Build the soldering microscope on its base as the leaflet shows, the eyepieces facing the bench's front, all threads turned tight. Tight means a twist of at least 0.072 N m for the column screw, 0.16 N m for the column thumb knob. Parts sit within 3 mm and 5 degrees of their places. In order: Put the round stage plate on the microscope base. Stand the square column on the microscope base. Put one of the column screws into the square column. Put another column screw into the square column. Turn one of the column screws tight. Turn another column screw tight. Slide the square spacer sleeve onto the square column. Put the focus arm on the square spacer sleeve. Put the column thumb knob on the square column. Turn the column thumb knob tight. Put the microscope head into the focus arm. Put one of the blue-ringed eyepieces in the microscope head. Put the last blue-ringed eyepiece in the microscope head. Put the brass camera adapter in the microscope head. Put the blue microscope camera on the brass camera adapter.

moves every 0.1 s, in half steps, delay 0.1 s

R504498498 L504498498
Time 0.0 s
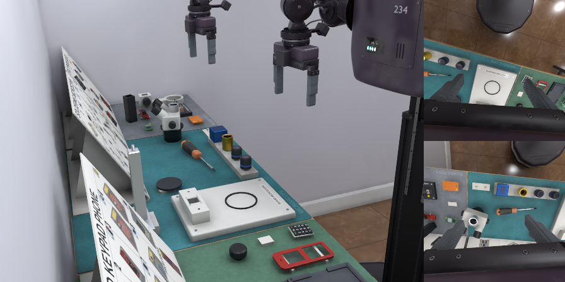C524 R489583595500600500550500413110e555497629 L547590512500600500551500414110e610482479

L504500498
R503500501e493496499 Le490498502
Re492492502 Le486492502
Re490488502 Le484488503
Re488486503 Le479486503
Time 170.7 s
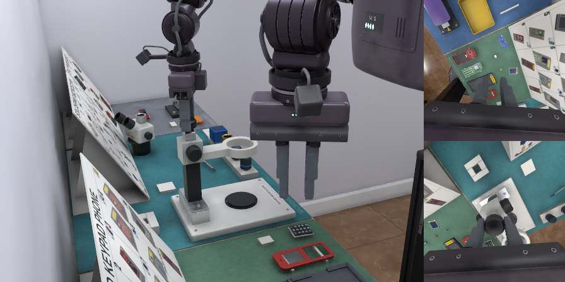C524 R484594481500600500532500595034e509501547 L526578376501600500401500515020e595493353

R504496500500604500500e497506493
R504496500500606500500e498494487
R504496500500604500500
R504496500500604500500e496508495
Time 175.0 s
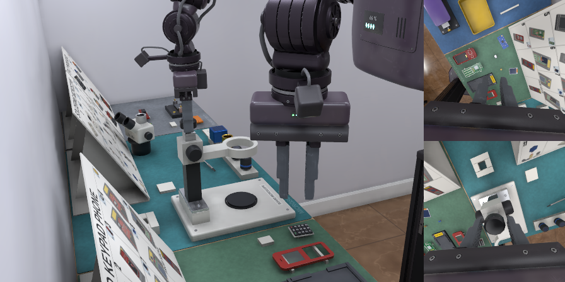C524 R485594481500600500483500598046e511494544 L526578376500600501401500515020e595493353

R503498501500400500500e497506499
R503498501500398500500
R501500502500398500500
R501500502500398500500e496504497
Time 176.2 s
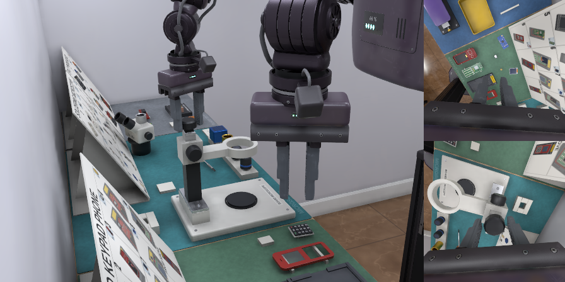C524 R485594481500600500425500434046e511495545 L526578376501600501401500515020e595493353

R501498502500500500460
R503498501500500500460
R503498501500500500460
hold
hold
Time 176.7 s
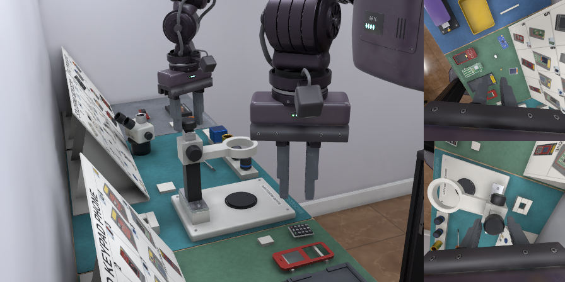C524 R484594481500600500425500434043e511495545 L526578376500600501401500515020e595493353

R501500502500500500464
R501500502500508500500
R501500502498546501500
R501500502498586501500
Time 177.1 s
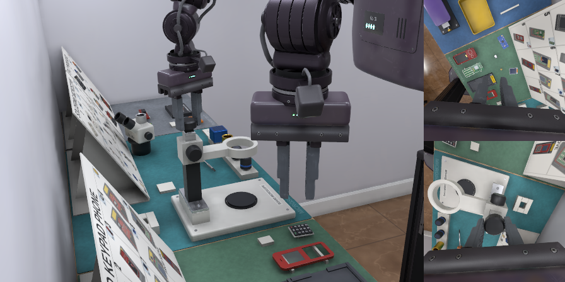C524 R485594481500600500420500440035e511495545 L526578376500600501401500515020e595493353

R501500502500602500500
R503500501500606500500
R503500501498606501500
R503500501498606501500e496512502
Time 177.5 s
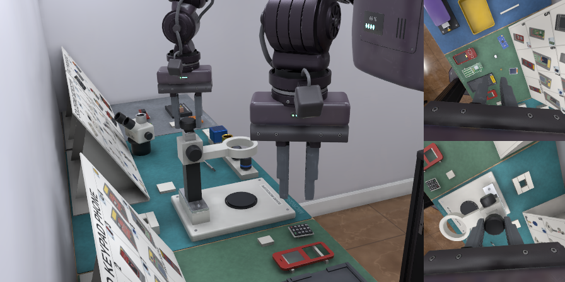C524 R484594481500600500401500513035e510499546 L526578376501600501401500515020e595493353

R504500503500606500500
R504500503500604500500e498500496
R504498503500604500500
R503498501500606500500e497504495
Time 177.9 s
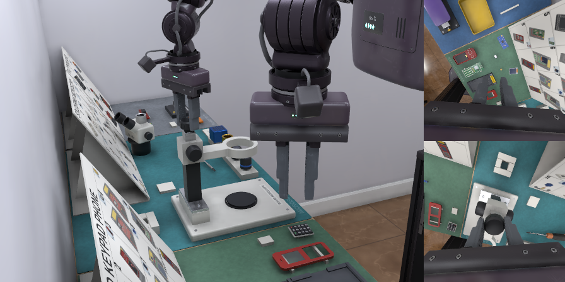C524 R484594481500600500441500581035e509501547 L526578376500600501401500515020e595493353

R503498501500606500500e499494494
R504498500500606500500
R504498500500606500500e498498490
R504498500500606500500e499492489
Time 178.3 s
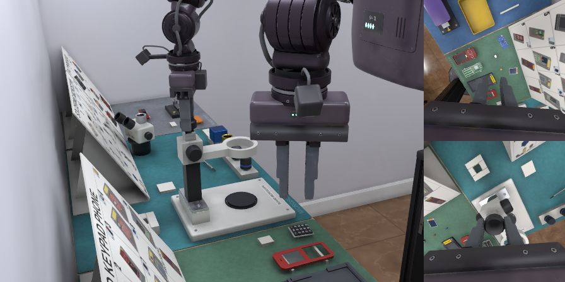C524 R484594481500600500529500596035e509501547 L526578376501600500401500515020e595493353

R504498500500606500500
R504498500500606500500e497504495
R504498500500606500500e498498492
R504498500500604500500
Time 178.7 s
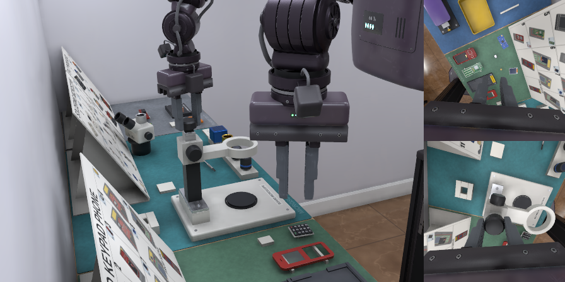C524 R484594481500600500585500553035e509501547 L526578376501600500401500515020e595493353

R504498498500606500500e497504493
R504498498500606500500e498496492
R502498499500606500500
R502498499500604500500e498496492
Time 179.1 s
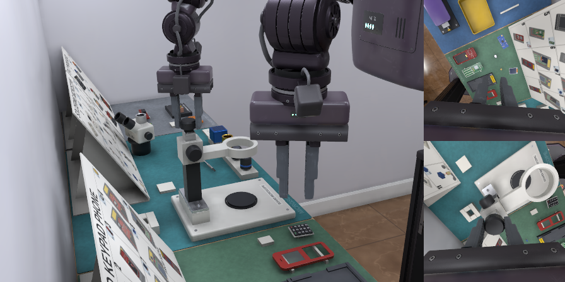C524 R484594481500600500597500476035e509501547 L526578376501600500401500515020e595493353

R502498499498586501500
R502498499498566501500e499502498
R503498501499556498500
R504498503500556500500
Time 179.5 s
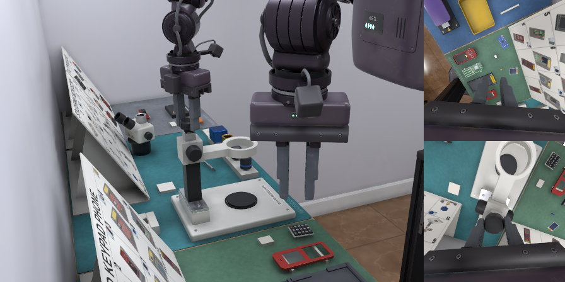C524 R484594481500600500568500427035e509501547 L526578376501600501401500515020e595493353

R505498502500558500500
R505498502500554500500
R505498502500534500500
R504498500499514498500
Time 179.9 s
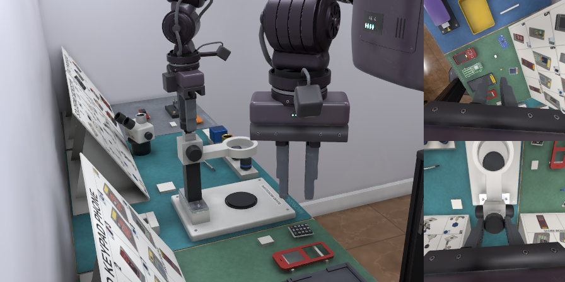C524 R484594481500600500536500407036e509503548 L526578376501600500401500515020e595493353

hold
hold
R503498501498502501513
hold
hold
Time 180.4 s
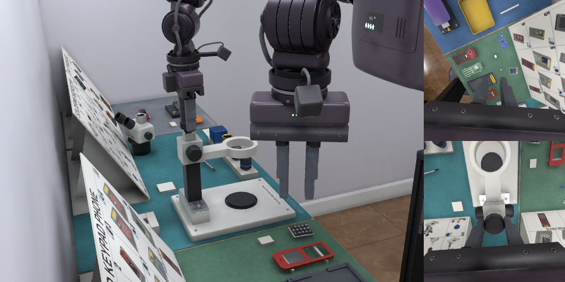C524 R484594481500600500534500406035e509503548 L526578376501600500401500515020e595493353

R503498501500502500500
hold
hold
hold
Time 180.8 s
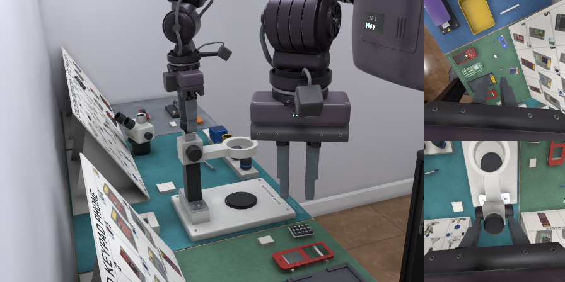C524 R485594481500600500533500406048e509503548 L526578376500600501401500515020e595493353

hold
R503474501e506468490
R496450502500500500540e512454492
R466452507500502500540e506470488
R434470514500504500540
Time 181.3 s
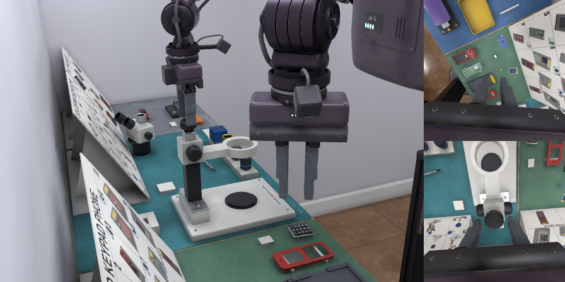C524 R483587481500600500533500406048e511497547 L526578376501600500401500515020e595493353

R410488516500504500540
R401506520500504500540
R402514531500506500540
R411514547501506502534
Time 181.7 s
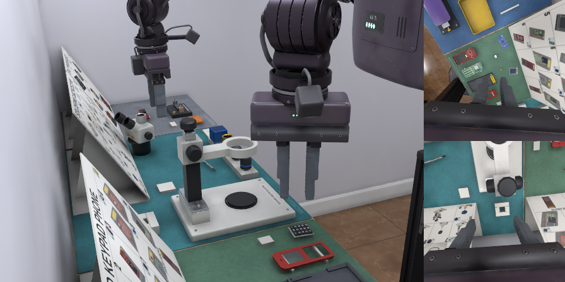C524 R465586484501600500530500405076e509498542 L526578376501600501401500515020e595493353

R435516569501506502500e496512491
R457518587499508503500e501508517
R481520600499506503500
R500520606500506500500
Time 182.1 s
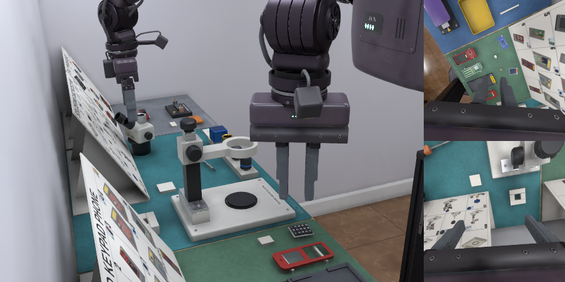C524 R449590501500600500525500403110e509501545 L526578376500600501401500515020e595493353

R510520606500506500500
R516520603501506502500
R518520602
R518520602500504500500e527508552
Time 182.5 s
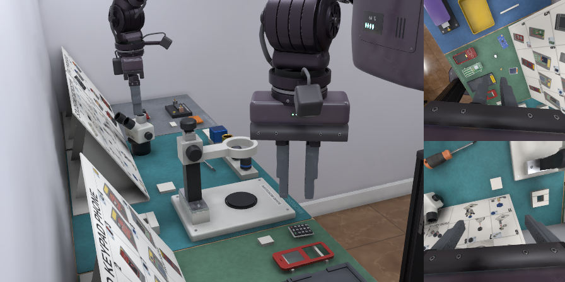C524 R450594521500600500521500402110e513503557 L526578376500600500401500515020e595493353

R517518601500506500500e524516546
R519518600500506500500e528526549
R518518602500506500500e527524543
R518518602500506500500e523526535
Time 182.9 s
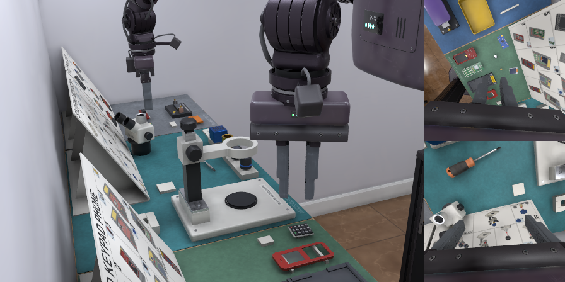C524 R454599544500600500517500402110e520507571 L526578376500600501401500515020e595493353

R518518602502504499500e524528533
R518520602502504499500
R517518601501506502500
R519518600501506502500
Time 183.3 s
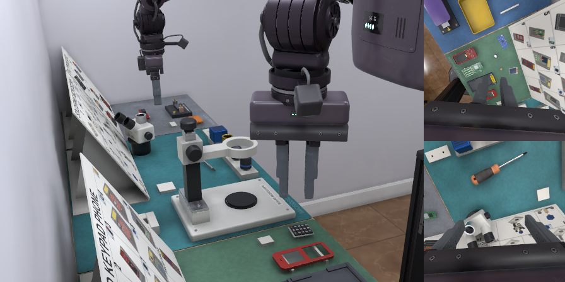C524 R457604567500600500514500401110e527512579 L526578376501600500401500515020e595493353

R518518602500506500500
R517518601502506499500e503520505
R516518599502504499500e496524502
R517522592500504500500
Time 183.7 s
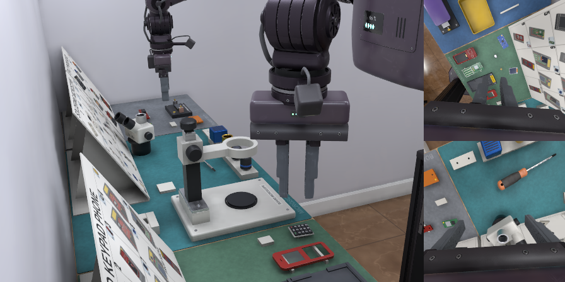C524 R460609593500600500509500400110e530518583 L526578376500600500401500515020e595493353

R511528561
R507534528
R505522506
R504504498
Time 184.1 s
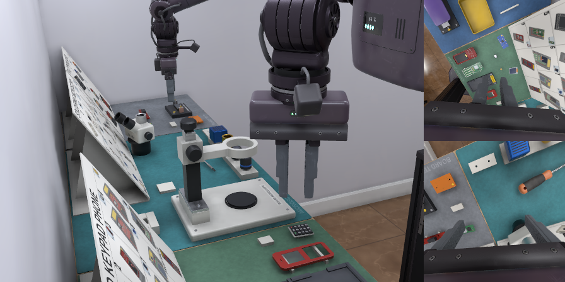C524 R462616605501600499508499400110e529521582 L526578376501600500401500515020e595493353

hold
hold
hold
hold
hold
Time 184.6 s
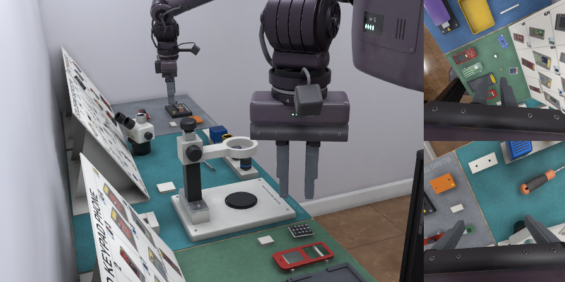C524 R462616605500600500508500400110e529521582 L526578376501600500401500515020e595493353

hold
R505496496
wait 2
R504496498
hold
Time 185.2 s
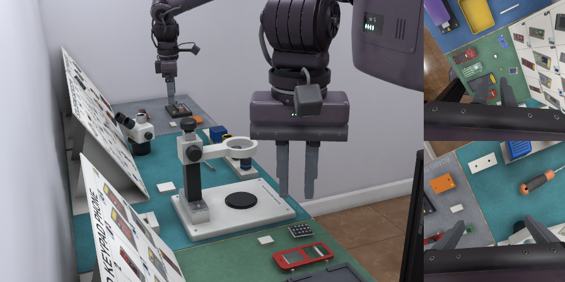C524 R462616605500600500508500400110e529521582 L526578376501600500401500515020e595493353

hold
B500496500
B500486500
R503498501500502500500 B500473501
B500463501
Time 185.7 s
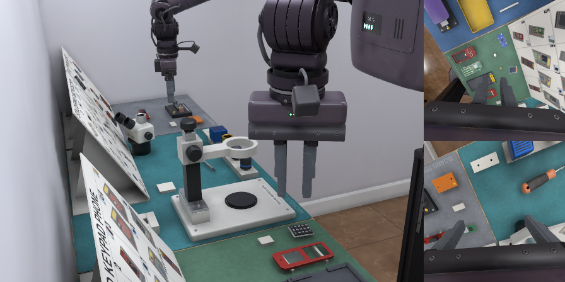C524 R460615609500600500507500400110e527521588 L525578380500600501401500515020e593493359

B500458501
B500461500
B500470500
B500483500
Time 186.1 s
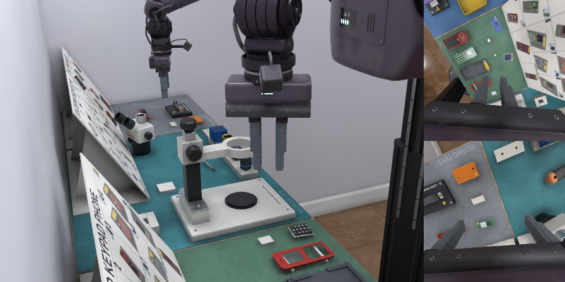C524 R454617627501600499507499400110e521521603 L518577399501600500401501515020e588493374

hold
hold
hold
hold
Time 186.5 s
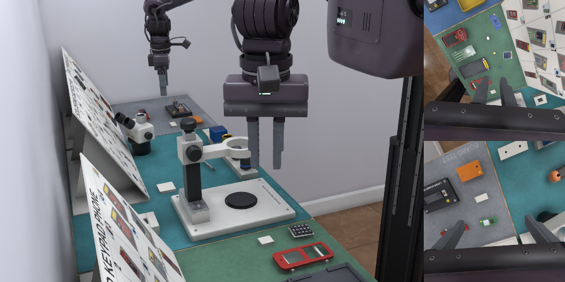C524 R454615625500600500507500400110e521521605 L519578397500600501401500515020e588494375

R502508510500500500500
R501504506
hold
hold
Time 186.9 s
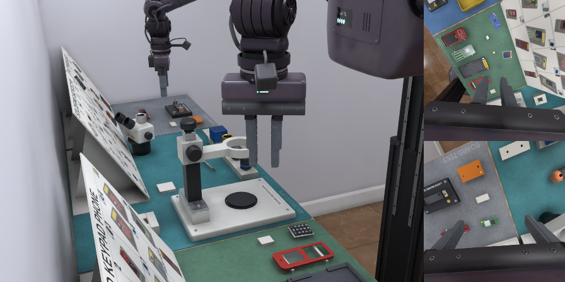C524 R454616627500600500507500400110e521521604 L518578399501600500401501515020e587493375

hold
hold
R497496479500492500500
R488494457500484500500
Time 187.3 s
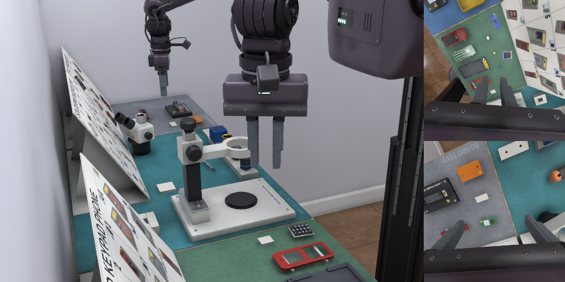C524 R454616626500600500508500400110e521521605 L519578398500600500401500515020e588493375

R481490432500478500500
R477488415500472500500
R477488409500468500500
R475488410500468500500
